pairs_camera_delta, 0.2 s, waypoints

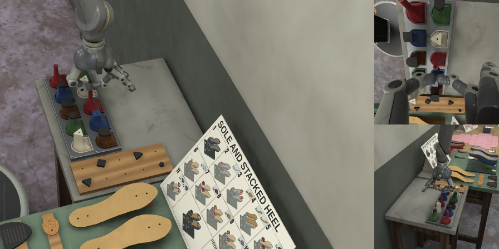R -284 -109 1833, -13 66 74, 92 -20 34, 0, tips 0 -13 157, 30 112 168, 0 9 159, -30 113 166. Base. Camera 1437, 12 -66 -74

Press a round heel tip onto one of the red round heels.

position x=+7 y=+31 z=+16 rotation rx=+0.6 ry=-0.7 rz=+1.1 grip=+15 thumb thumb_x=+0 thumb_y=-8 thumb_z=+1 index index_x=+0 index_y=+8 index_z=-7 middle middle_x=+0 middle_y=+8 middle_z=+1 ring ring_x=+0 ring_y=+11 ring_z=-9
